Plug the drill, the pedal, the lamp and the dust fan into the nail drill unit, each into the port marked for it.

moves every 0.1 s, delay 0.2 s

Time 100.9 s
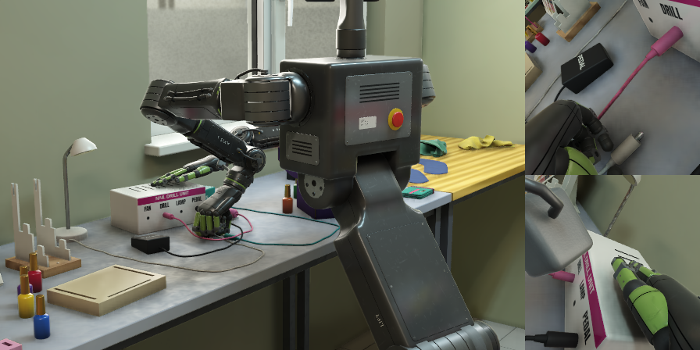C511 R453626800475594476408469474030t555604575i527645595m504653602r482646597l460623585e560575813 L471642757500600501580500560008t517470606i518437608m506457574r490459564l479461558e446553731

hold
hold
L502500500500496499500i499499500
L503500501500490499500
L503500502500487500500
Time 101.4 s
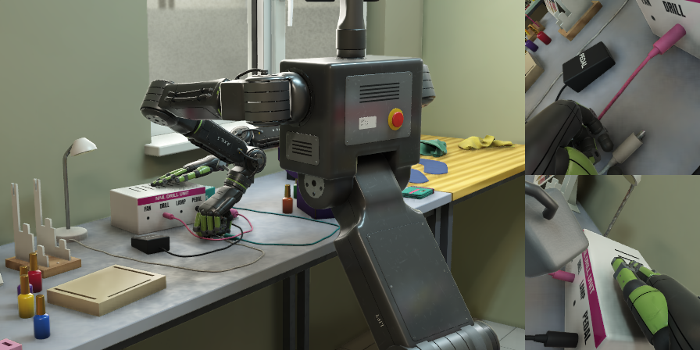C511 R453626800476594476408469474031t555604575i527645595m504653602r482646597l460623585e560575813 L471642757500600500579500561008t517470606i518437608m506457574r490460566l478461560e446553731

L502500503500487500500
L501500502500491500500
hold
L500500499
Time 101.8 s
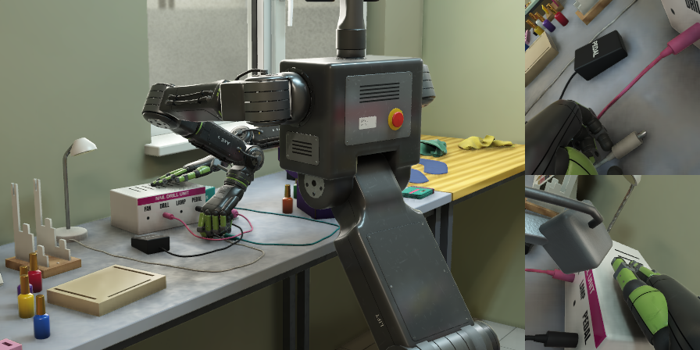C511 R453626800475594476408469474031t555604575i527645595m504653602r482646596l460623585e560575813 L473642758501600500567499574008t517470606i518436607m506456574r490460566l478461560e447555732

Li500500501
Lt500497500i500503501
Lt500495500i500505500
hold
Rl498495505 Li500505500
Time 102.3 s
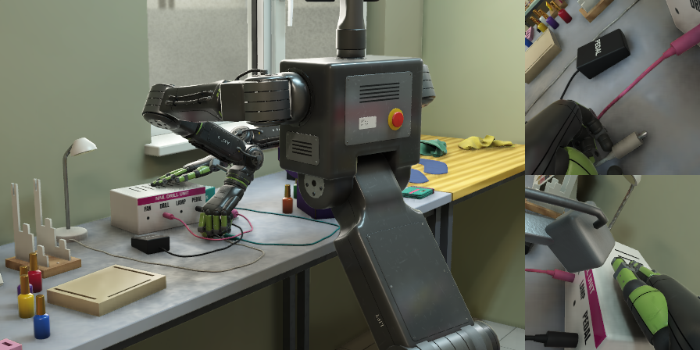C511 R453626800476594476408469474031t555604575i527645595m504653602r482646596l460623585e560575813 L473642758500600500566500575005t517467606i518439608m506456574r490460566l478461560e447556732

Li500505500
Lt500499500
Lt500503500i500505500
hold
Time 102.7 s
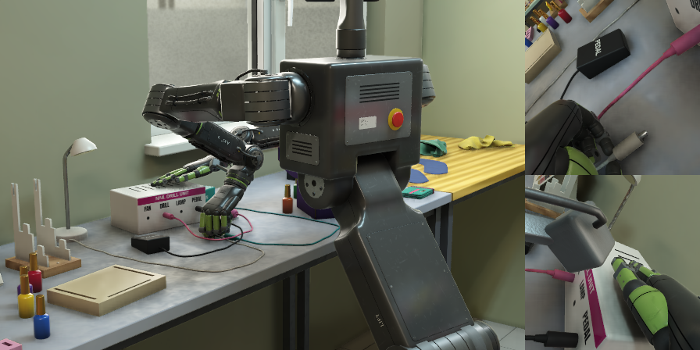C511 R453626800476594476408469474031t555604575i527645595m504653602r482646596l460623585e560575813 L473642758500600500566500575000t517465606i519444608m506456574r490460566l478461560e447556732

Lt500499499i500501499
Lt501494498i501502498m500500498r500500498l501499498
Lt501491496i501505496m500500497r500500497
Rr507472522 L500501499t501492497i501506497m500500497r500500497l501500497
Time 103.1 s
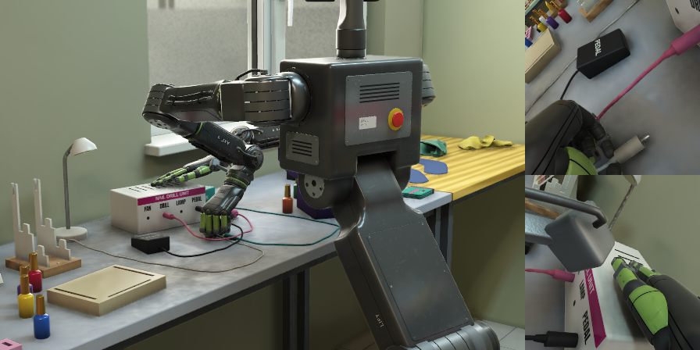C511 R453626800476594476408469474031t555604575i527645595m504653602r482646596l460623585e560575813 L473642758501600500566499575000t517466606i519446607m506456574r490460566l478461560e447556732

Rm505488510 Lt501494498i501505498m500500497r500500497l501500497
L500501500t501496499i501504499m500500497r500500497
Lt501494498i501505498m500500497r500500497l500500498
Rr507472522 Lt501493497i501506497m500500497r500500497l500500498
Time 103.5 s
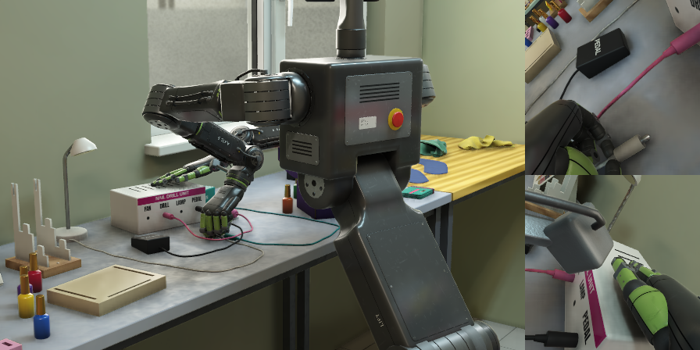C511 R453626800476594476408469474030t555604575i527645595m504653602r482646596l460623585e560575813 L473642758500600500566500575000t518463605i519447607m506456570r490460562l479461556e447556732

Rm505490510 Lm500500497l500500498
Li501507497m500500497r500499497l500499498
Rl498494505 Lm500500497l500499498
Rm505489511
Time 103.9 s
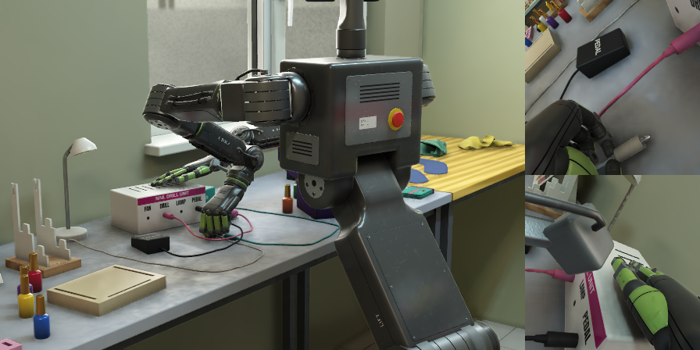C511 R453626800476594476408470474030t555604575i527645595m504653601r482646596l460623585e560575813 L473642758500600500566500575000t518463606i520446607m506456566r490460559l479460554e447556732

L499497500
Rm505488512l498494506 L499491500501501499500m500499499r500499499l500499499
Rm505487513 L496483502501504498500i500506497
L492477504502508497500t500496498i500504498m500499499
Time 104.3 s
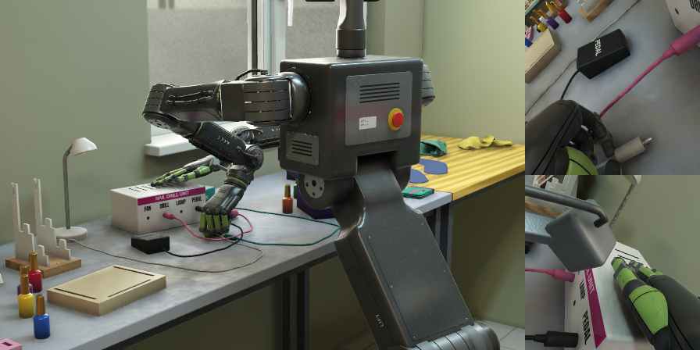C511 R453626800476594476408470474030t555604575i527645595m504653601r482646596l460623585e560575813 L473641758501600500566499575000t518463606i520447607m506456564r490459557l478459552e447555732

Rm505488512 L488480508503509497500t500497499i500503499r499499500
Rl498494506 L485490512503508498500m500500501l500500501
L486498511502505498500m500500502r500499501
Rl498494507 L490502507501503499500t501496498r500500501
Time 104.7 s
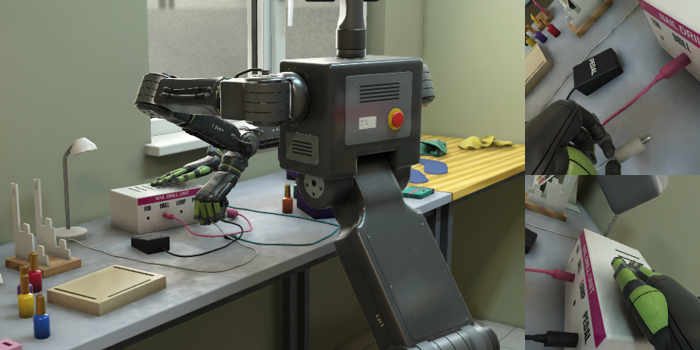C511 R453626800476594476408470474031t555604575i527645595m504653602r482646596l460623585e560575813 L469633761505600504574494567000t517464606i519447608m506455563r490458556l478459551e443549729

L496503503
Rl499494506
Rl499493507 L500500499
hold
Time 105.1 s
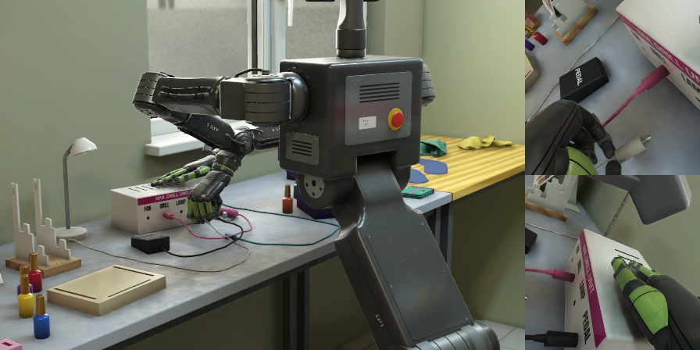C511 R453626800475594476408469474031t555604575i527645595m504653602r482646596l460623585e560575813 L466634764506600505576492564000t517464606i519446608m506455564r490458557l478458552e442548727

Rl498494505
L496499503
L492499508501498501500
Rl498494506 L490499513502498501500
Rl498493507 L489499514502498501500
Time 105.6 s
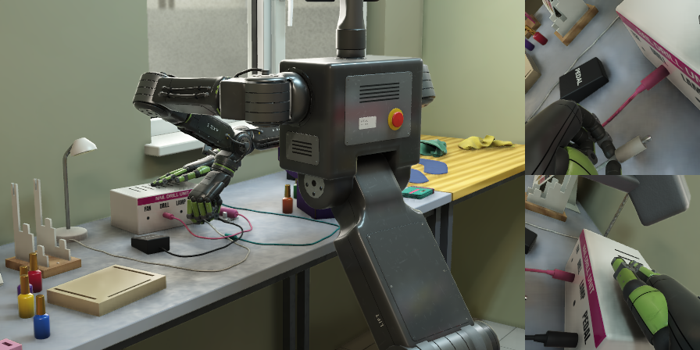C511 R453626800476594476408469474031t555604575i527645595m505653602r482646596l460623585e560575813 L465634764506600505576492564000t517464606i519446608m506455564r490458557l478458552e442548727

L489498513502498502500
Rl498494506 L490499511502498502500
L492499509
L493499507
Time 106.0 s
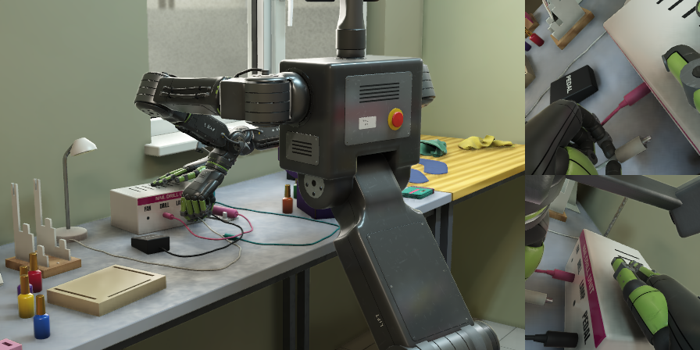C511 R453626800476594476408469474030t555604575i527645595m505653602r482646597l460623585e560575813 L460634771503600508574492567000t517464606i519446608m506455564r490458557l478458552e443548729

L495499506
L496500505
Rm504487511 L497500503
L497499502
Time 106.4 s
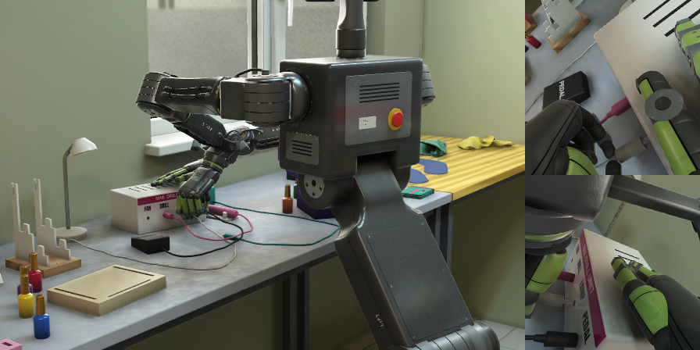C511 R453626800476594476408469474030t555604575i527645595m505653602r482646596l460623585e560575813 L457634774503600508574492567000t517464606i519446608m506455564r490458557l478458552e444549730

L498499501
hold
Rm504488511 Lt501495498i501505498
Rl499495506 L499500500500499500500t501494497i501505497l501500500
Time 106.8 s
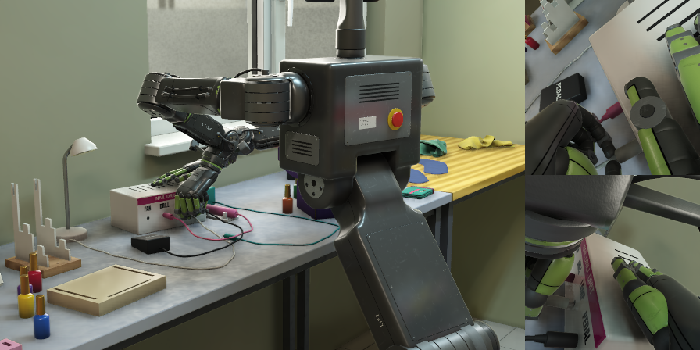C511 R453626800476594476408469474030t555604575i527645595m504653602r482646596l460623585e560575813 L456634775503600508574492567000t517464606i519446608m506455564r490458557l478458552e444549730

Rm504488512 Lt501493497i501506497m500500499r500499499l501500499
Lt501492496i501507496
Lt502491496i502508496
Rl499495505 L498499502t502490495i502509495m500500499
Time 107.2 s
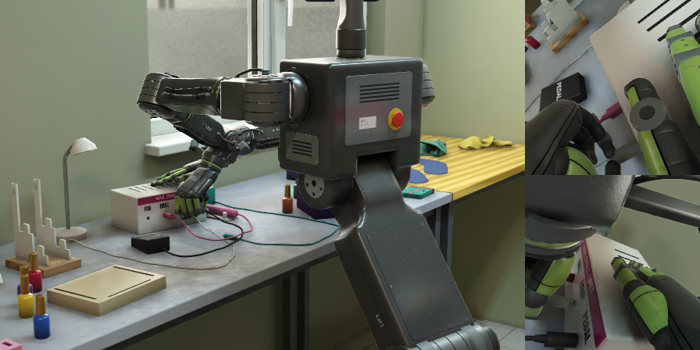C511 R453626800476594476408470475030t555604575i527645595m505653602r482646596l460623585e560575813 L456634775503600508573492568000t517463606i519447608m506455564r490457557l478458552e444549730

L497499504r500500499
L496499505
Rl499495504 L495498506i498509494
L496498507
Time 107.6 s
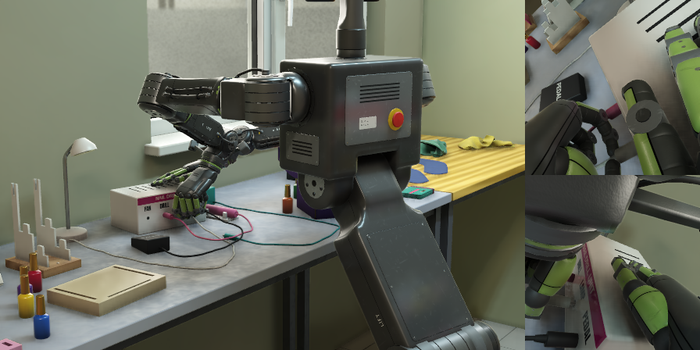C511 R453626800476594476408470475030t555604575i527645595m504653602r482646596l460623585e560575813 L456634775503600508573493568000t517462606i523447608m506455563r490457556l478459551e444549730

Rl499495505 L496498508
Rl499494506 L495498508
Rm504488513l499495506 L495497508
L495497508
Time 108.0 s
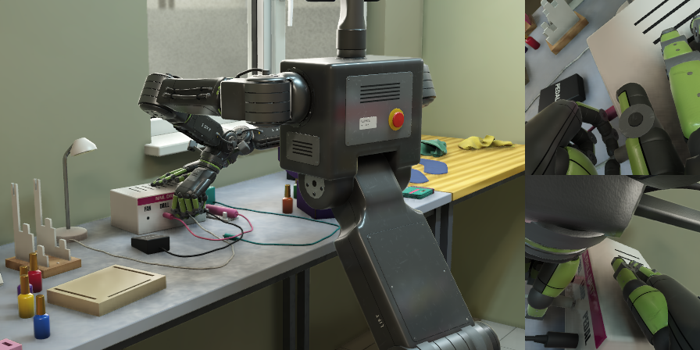C511 R453626800476594476408470475030t555604575i527645595m504653602r482646596l460623585e559575813 L455634776503600508573493568000t517462606i523447608m506455563r490457556l478459551e445549730

hold
Rm504488512
Rl499495505
Rm504488511l499495504
L495497510
Rl499495505 L494497511
